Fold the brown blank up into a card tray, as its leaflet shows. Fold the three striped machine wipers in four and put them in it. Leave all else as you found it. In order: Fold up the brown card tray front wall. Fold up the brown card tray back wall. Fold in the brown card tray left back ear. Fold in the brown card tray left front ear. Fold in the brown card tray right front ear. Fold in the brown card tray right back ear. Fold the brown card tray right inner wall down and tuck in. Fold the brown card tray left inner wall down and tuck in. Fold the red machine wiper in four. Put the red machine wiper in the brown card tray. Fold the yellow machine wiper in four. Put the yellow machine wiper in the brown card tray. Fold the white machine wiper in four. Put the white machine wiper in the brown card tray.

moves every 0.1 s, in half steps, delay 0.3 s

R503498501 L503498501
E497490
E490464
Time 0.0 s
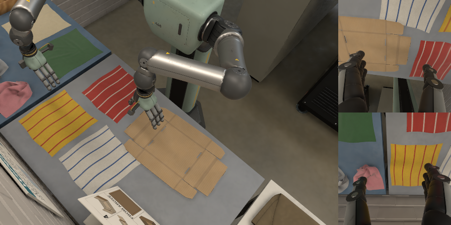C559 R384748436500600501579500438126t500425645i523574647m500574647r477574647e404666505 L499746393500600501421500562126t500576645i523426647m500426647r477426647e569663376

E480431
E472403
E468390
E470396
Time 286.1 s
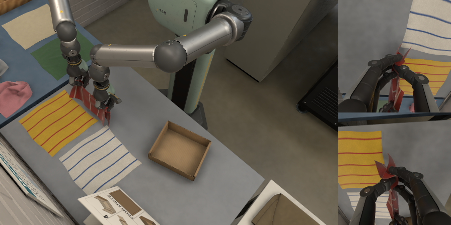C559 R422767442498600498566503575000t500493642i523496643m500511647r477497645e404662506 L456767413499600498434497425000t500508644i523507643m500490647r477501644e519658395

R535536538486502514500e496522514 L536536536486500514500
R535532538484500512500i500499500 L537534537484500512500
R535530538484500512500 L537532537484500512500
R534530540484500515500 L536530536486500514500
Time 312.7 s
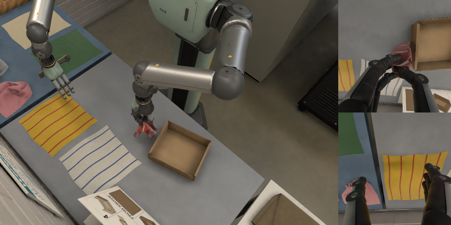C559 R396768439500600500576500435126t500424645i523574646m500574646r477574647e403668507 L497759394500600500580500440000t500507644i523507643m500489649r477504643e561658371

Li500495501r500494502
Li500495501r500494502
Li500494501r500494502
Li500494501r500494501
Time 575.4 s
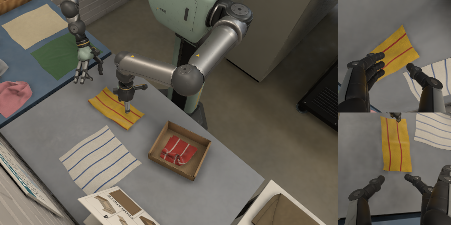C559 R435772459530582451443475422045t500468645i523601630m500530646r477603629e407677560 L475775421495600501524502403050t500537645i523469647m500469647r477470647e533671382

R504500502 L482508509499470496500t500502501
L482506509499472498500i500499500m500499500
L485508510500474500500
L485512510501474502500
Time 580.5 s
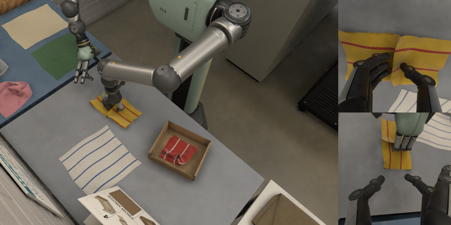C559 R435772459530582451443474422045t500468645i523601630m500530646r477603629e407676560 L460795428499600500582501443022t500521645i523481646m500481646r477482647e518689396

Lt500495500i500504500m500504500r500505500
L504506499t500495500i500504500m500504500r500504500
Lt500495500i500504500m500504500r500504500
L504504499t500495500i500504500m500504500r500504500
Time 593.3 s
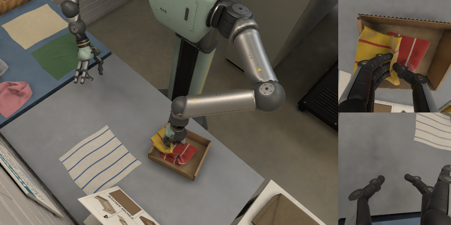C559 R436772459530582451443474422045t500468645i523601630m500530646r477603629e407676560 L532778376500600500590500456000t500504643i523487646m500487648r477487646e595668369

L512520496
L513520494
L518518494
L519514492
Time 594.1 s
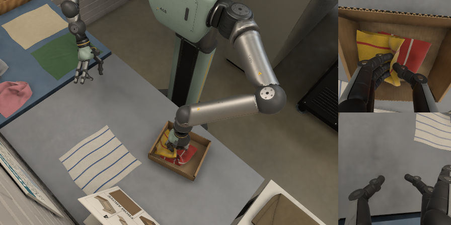C559 R435772459530582451443474422045t500468645i523601630m500530646r477603629e407676560 L537786374500600500589500455000t500504643i523487646m500487648r477487646e599673369

L521504491e522510505
L521502491e517504505
L519502492
L518500494
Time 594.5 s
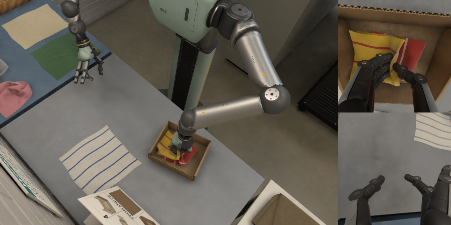C559 R436772459530582451443474422045t500468645i523601630m500530646r477603629e407677561 L541788372500600500589500455000t500504643i523487646m500487648r477487646e603675370

L516500495
L513498494
hold
L504498499
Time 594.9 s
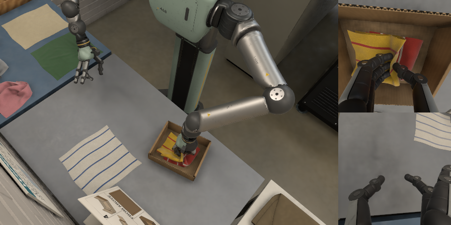C559 R436772459530582451443474422045t500468645i523601630m500530646r477603629e407676560 L545789370500600500589501455000t500504643i523487646m500487648r477487646e607675372

hold
hold
hold
Lt500512502m500500497
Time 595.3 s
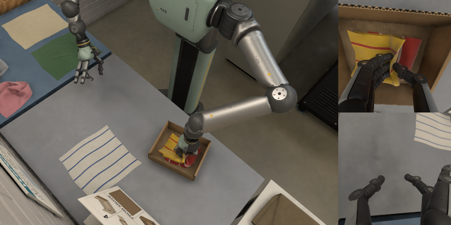C559 R436772459530582451443474422045t500468645i523601630m500530646r477603629e407676560 L547789369500600500589500455000t500504643i523487646m500487648r477487646e609675372

Lt500518502i500497500m500496497r500496500
Lt500522502i500495500m500494497r500495500
Lt500513501m500493500r500495500
Lt500504500m500497501
Lt500498500
hold
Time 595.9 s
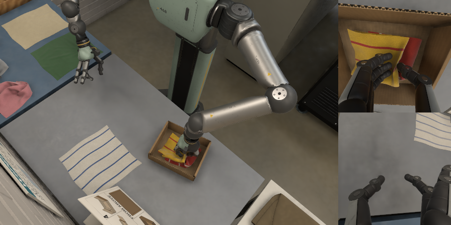C559 R436772459530582451443474422045t500468645i523601630m500530646r477603629e407676560 L547789369500600500589500455015t500517644i523485646m500485645r477485646e609675372

hold
L503500500499500498500
L506498501496500495500
L507498499497500492500
L509496498497500492500
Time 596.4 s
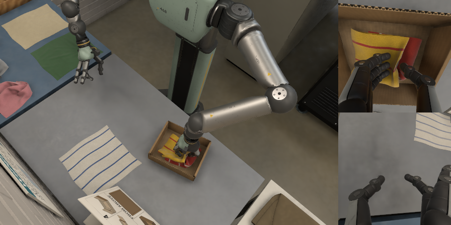C559 R436772459530582451443474422045t500468645i523601630m500530646r477603629e407676560 L547789369500600500589500455021t500520645i523482646m500482646r477482646e609675372

L510496497495498491500
L512496496495498491500
L513494494494500489500
L515494496494500489500
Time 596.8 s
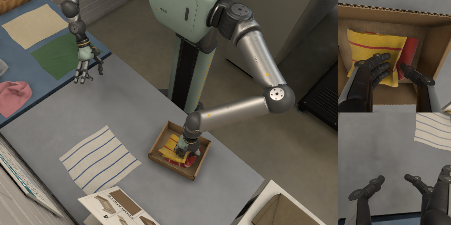C559 R436772459530582451443474422045t500468645i523601630m500530646r477603629e407676560 L548788368504600498589495455020t500520645i523482646m500482646r477482647e607675371

L515492496493500488500
L513488494494500487500
L510480497495500491500
L507474499
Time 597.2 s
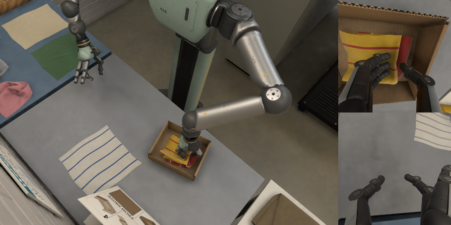C559 R436772459530582451443474422045t500468645i523601630m500530646r477603629e407676560 L551788367512599494589487456020t500520645i523482646m500482646r477482647e603674370

L504468499501500502500
L503464500502500503500
L503460500502500503500e517478505
L500462503502500506500e515478506
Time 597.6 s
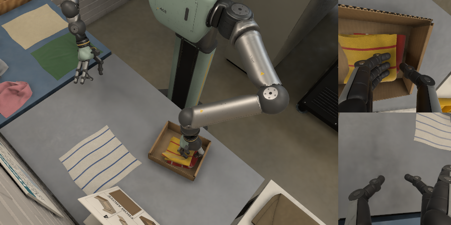C559 R435772459530582451443474422045t500468645i523601630m500530646r477603629e407676560 L553784366518598491588480457020t500520645i523482646m500482646r477482647e601673370

L498466504502500506500
L497466505503500508500
L491468505503500508500
L491470507505500506500
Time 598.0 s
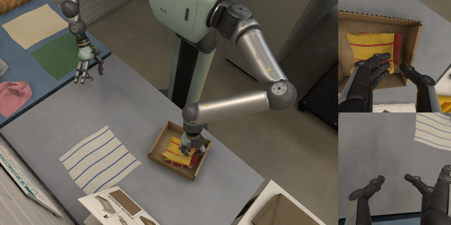C559 R436772459530582451443474422045t500468645i523601630m500530646r477603629e407677561 L553776366515599492588483456020t500520645i523482646m500482646r477482647e606669371

L486470508505500506500
L483474511503500508500
L483476511502500506500
L481476512502500506500
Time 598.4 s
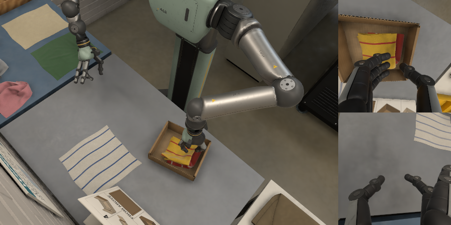C559 R436772459530582451443474422045t500468645i523601630m500530646r477603629e408677561 L551769367510599495589489456020t500520645i523482646m500482646r477482647e610666373

L480476510502500506500
L481480512504500505500
L481482512504500505500
L483484511504500505500
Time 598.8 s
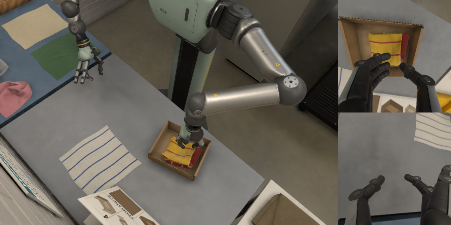C559 R436772459530582451443474422045t500468645i523601630m500530646r477603629e407677561 L547764369505600497589495456020t500520645i523482646m500482646r477482647e611665373

L486488508
L494494505500500503500
hold
L503498500
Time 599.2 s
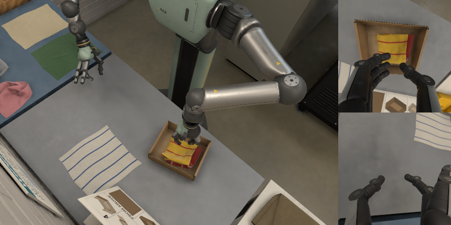C559 R436772459530582451443474422045t500468645i523601630m500530646r477603629e408677561 L543760371501600500590499456020t500520645i523482646m500482646r477482647e611664373

hold
hold
hold
Rt500493502i500498502m500506502r500496504
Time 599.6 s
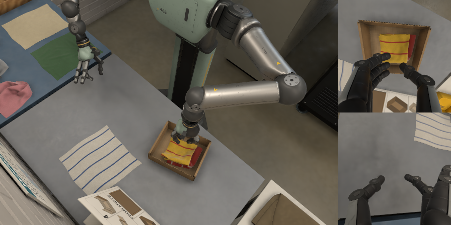C559 R436772459530582451443474422045t500468645i523601630m500530646r477603629e407677561 L542759372500600500590500456020t500520645i523482646m500482646r477482647e611664373

Rt500479504i500490508m500517503r500487510
Rt500465502i500480513m500532502r500478514
Rt500466499i500480512m500533499r500476514
Rt500472496i500484509m500524498r500482509
Rt500483496i500489505m500516497
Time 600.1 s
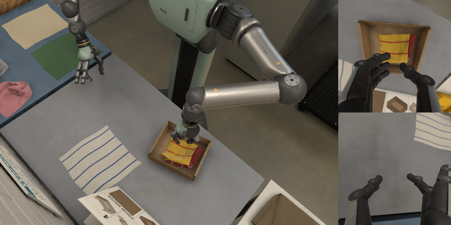C559 R436772459530582451443474422065t500458648i523596635m500540649r477596635e407677561 L542759372500600500590500456020t500520645i523482646m500482646r477482647e611664373

hold
Ri500496501
R500498500501498502500t500500499i500497500m500499499r500497500 Lt500502500i500497500m500498500r500498500
R499494493502490506500t500505500i500495500m500495500r500494500 L494498499500504500500t500506500i500494500m500494500r500494500
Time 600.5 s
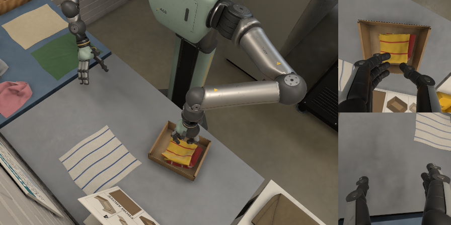C559 R436772459530582451443474422126t500427646i523576646m500571648r477575646e407677561 L542759372500600500590500456020t500520645i523482646m500482646r477482647e611664373

R499490486502480509500t500508500i500492500m500492500r500492500 L488498497500510500500t500509500i500491500m500491500r500491500
R499490483503476510500t500510500i500490500m500490500r500490500 L482500494500514500500t500511500i500489500m500489500r500489500
R500490480504474512500t500510500i500489500m500489500r500490500 L482500494500514500500t500512500i500489500m500488500r500489500
R500488480504474512500t500508500i500489500m500489500r500489500 L481498492500514500500i500492500m500492500
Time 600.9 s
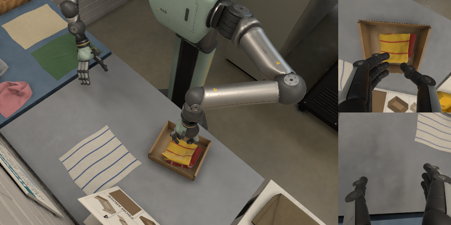C559 R435772458530583453448473419125t500428645i523570647m500570647r477570647e407677559 L541759371500600500589500454026t500523645i523479646m500479646r477479647e610664373

R500488480504472512500t500507500i500489500m500490500r500489500e484482444 L479498493500516500500
R501488479503472513500t500506500i500489500m500489500r500489500 L478498495500518500500m500498500
R500490477504472515500t500507499i500489500m500489500r500489500 L477500493500518500500t500501500
R500490477506472513500t500507499i500489500m500489500r500488500 L475500491500520500500
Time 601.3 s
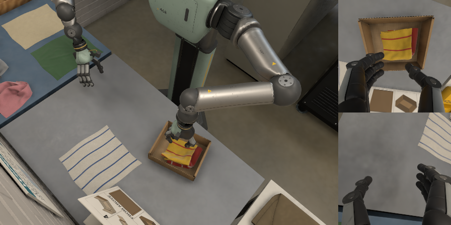C559 R435770454531587462467472410101t500438646i523557647m500557647r477557647e404675550 L536759369500600500583500444049t500534645i523467647m500467646r477467647e606663372

R499488476506470513500t500508499i500489500m500489500r500488500 L474498490500520500500
R501490476504470515500t500509500i500489500m500489500r500488500 L474498490500520500500
R502488473504470515500t500510500i500495500m500495500r500495500 L473498491500522500500
R502488473504470515500t500510500i500495500m500495500r500496500 L471498489498522501500
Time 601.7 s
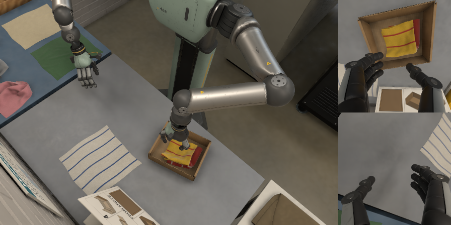C559 R434768449530591471490473404081t500446645i523544647m500544647r477544647e401671538 L531759367500600500574500433052t500535645i523466646m500466646r477466647e600662370

R501490472504470515500t500510500r500498500e502476432 L469498489498522501500
R501490472504470515500t500510500e505472432 L469498489500524500500
R501490472506468513500t500503499i500497499m500497499r500497499 L469498489500524500500
R501490472506468513500t500501500i500499500m500499500r500499500 L469498489500524500500e463488499
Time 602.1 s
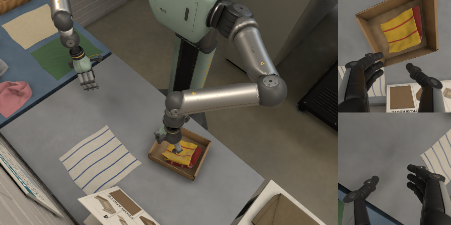C559 R434766443525595480515476404063t500456645i523536647m500536647r477536647e401668526 L524759365500600500562500422052t500535645i523466646m500466646r477466647e593661369

R502490470504468515500t500502500 L469498489500524500500
R502492470504468515500t500505500i500498500m500498500r500498500 L466496489500524500500
R501492469504468515500t500511498i500495499m500495499r500495499 L466498489501526502500
R502492468504468515500t500502500i500500499m500500499r500501500 L466498489500526503500
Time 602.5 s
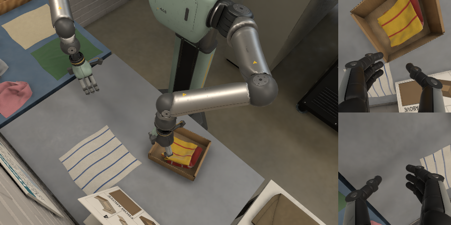C559 R434764437519598489539482410055t500461645i523534647m500534647r477534646e403662511 L517760362501600500547500412052t500535645i523466646m500466646r477466647e586660368

R502492468505468516500i500502500m500502500r500502500 L466498489498526501500
R502494468505468516500 L466498489499526498500
R501494469504466515500 L464498487500526500500
R501494469501466512500e530482448 L466498489500526500500
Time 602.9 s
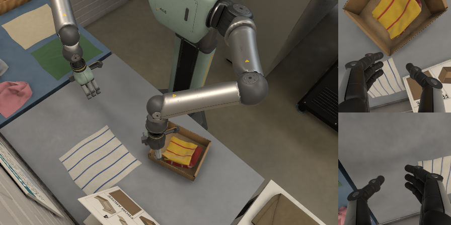C559 R434763429510599496562490422047t500467644i523532646m500532646r477532646e407658498 L509759359500600500529500404052t500535645i523466646m500466646r477466647e578659368

R502494468502466509500 L466498489498526501500
R501496466501466504500 L464496490498526501500
R501496466500464503500 L464498487500526500500
R500496467498464501500 L466498489500524500500
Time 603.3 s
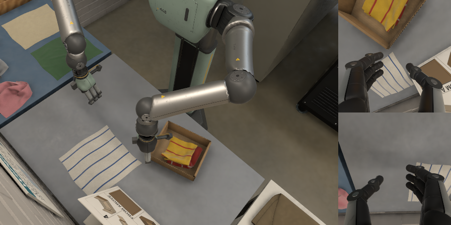C559 R433762422501600500580499440052t500465645i523534646m500534647r477534646e413655486 L502760356500600500509500400052t500535645i523466646m500466646r477466647e569658369

R500496467500466500500 L466498489500524500500
R501494463500464500500 L466498489500526500500
R503494462500464500500 L466498489498526501500
R501496463500466500500 L469498489498524501500
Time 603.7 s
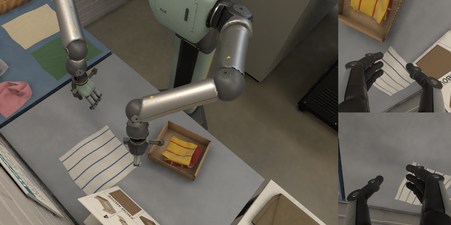C559 R433761414500600501593501463052t500465645i523534646m500534647r477534646e418653478 L494759353500600500491500400052t500535645i523466646m500466646r477466647e561658371

R501496463497466500500 L469498489500524500500
R501496463497466500500 L468498492500522500500
R501496463500466500500 L468496492498522501500
R501496463500466500500e531512465 L470496491498522501500
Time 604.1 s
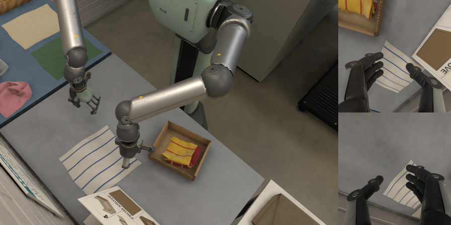C559 R433761405500600501599500489052t500465645i523534646m500534647r477534646e424652471 L486760349500600500472500404052t500535645i523466646m500466646r477466647e553658373

R503496462498466501500e531516465 L473498491500522500500
R503496462498466501500 L473498491500522500500
R503496462500468500500 L473498491498520501500
R503498462500468500500e537530463 L475498491498518501500
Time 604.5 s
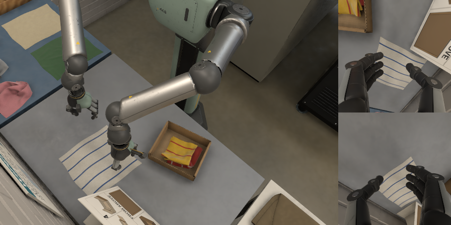C559 R433760397500600501599500515052t500465645i523534646m500534647r477534646e429653465 L479759347500600500456500410052t500535645i523466646m500466646r477466647e544659377

R503498462498470501500e534538466 L478498495500518500500
R503500465500470500500e540534466 L478498495500518500500e457528523
R503498465500470500500e548532464 L478498495500516500500e456528525
R503498465498470501500e551538465 L481500495500514500500
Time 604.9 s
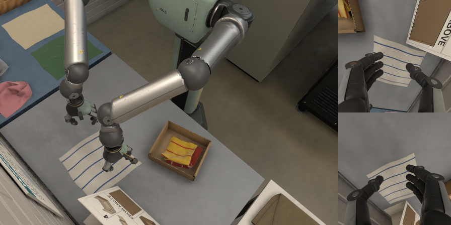C559 R434760388500600501592500539052t500465645i523534646m500534647r477534646e437656458 L474759344500600500443500418052t500535645i523466646m500466646r477466647e536660380

R501498466498472501500e557534465 L482498496498514501500
R502500468500472500500 L486498498498514501500
R504498469500474500500 L488496497500512500500
R504496482498484501500 L493496501
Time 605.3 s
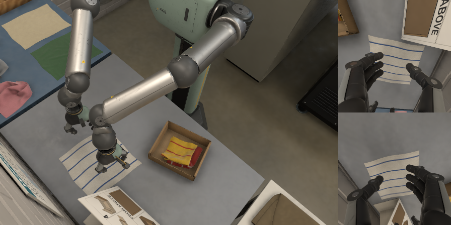C559 R434760379500600501581500558052t500465645i523534646m500534647r477534646e445662452 L468760342500600501433501425052t500535645i523466646m500466646r477466647e529663385

L498498504
R501498507 L504498505497500500500
hold
L504498505500500500500
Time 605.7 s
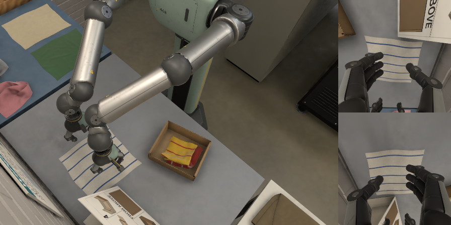C559 R435760373500600501572500570052t500465645i523534646m500534647r477534646e456668446 L466759341500600501428501430052t500535645i523466646m500466646r477466647e524666389

hold
hold
hold
hold
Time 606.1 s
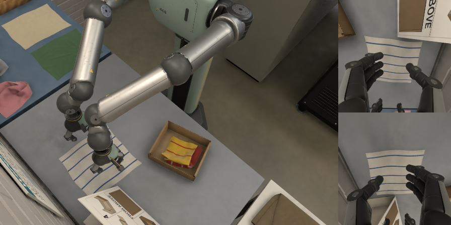C559 R434759373499600500572500570052t500465645i523534646m500534647r477534646e456667446 L466759341500600500428500430052t500535645i523466646m500466646r477466647e524666389

R502498509 L505498506
R500498510 L506498508
R500498510 L506496508
hold
R501498507
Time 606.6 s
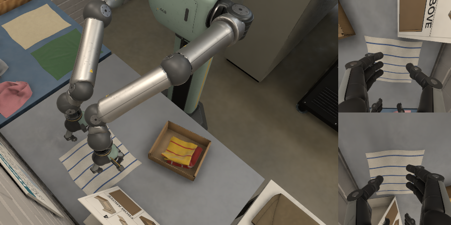C559 R434760374500600500572500570052t500465645i523534646m500534647r477534646e455667446 L466759341500600500428500430052t500535645i523466646m500466646r477466647e524666389

hold
L504500505
R501504507e508516497 L504506505e492516506
R501518507e508530497 L504518505e492530506
R502534506e508544497 L504534505e492544506
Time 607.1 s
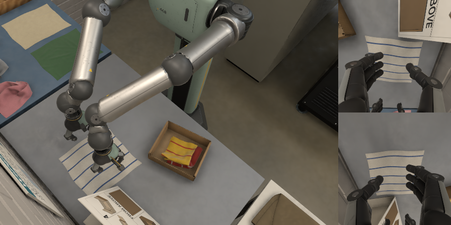C559 R434760374499600500572500570052t500465645i523534646m500534647r477534646e454667447 L466759342500600500428500430052t500535645i523466646m500466646r477466647e524665388

R501546504e508554497 L504546505e492554506
R501550504e509558495 L502550503e492558506
R502552506e508560497 L504550505e492560506
R502544506e508554497 L504542505e492554506
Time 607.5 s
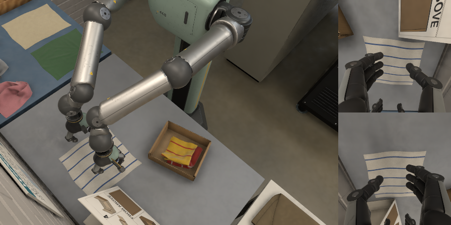C559 R434764374499600500572500570052t500465645i523534646m500534647r477534646e454671447 L466764342500600500428500430052t500535645i523466646m500466646r477466647e524670388

R502538506e506550498 L504538505e492550506
R502536506e508548497 L504538505e492550506
R501536507e508548497 L504538505e492548506
R501532504e506544498 L502534503e494544505
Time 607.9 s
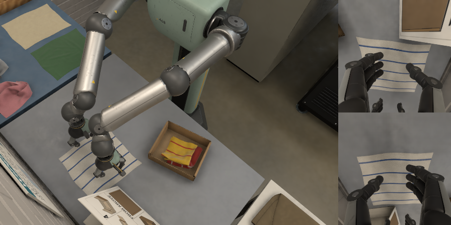C559 R434776374500600500572500570052t500465645i523534646m500534647r477534646e455682446 L466776342500600501428500430052t500535645i523466646m500466646r477466647e524680388

R502532506e506544498 L502532503e494546505
R502528506e504542499 L504526505e494544505
L504512505
R501502507
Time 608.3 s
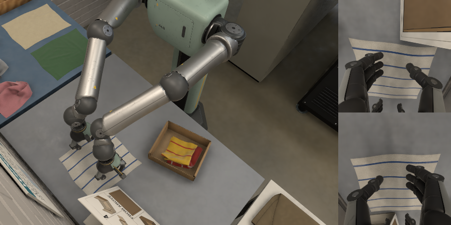C559 R434784374500600500572500570052t500465645i523534646m500534647r477534646e455690446 L466784342500600500428500430052t500535645i523466646m500466646r477466647e524688389

hold
hold
hold
R502504503 L502504503
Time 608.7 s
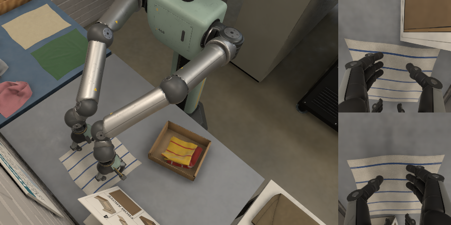C559 R434787374499600500572500570052t500465645i523534646m500534647r477534646e454694447 L466787342500600500428500430052t500535645i523466646m500466646r477466647e524693388

R502510503 L502510503
R501514504 L502514503
R501516504 L502518503
R501518504499500498500 L502520503
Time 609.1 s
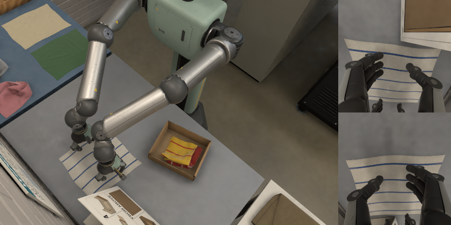C559 R434787374500600500572500570052t500465645i523534646m500534647r477534646e454694447 L466787342500600500428500430052t500535645i523466646m500466646r477466647e524693388

R502518503 L502518503
R501516504 L502514503
R504512505 L502512503
hold
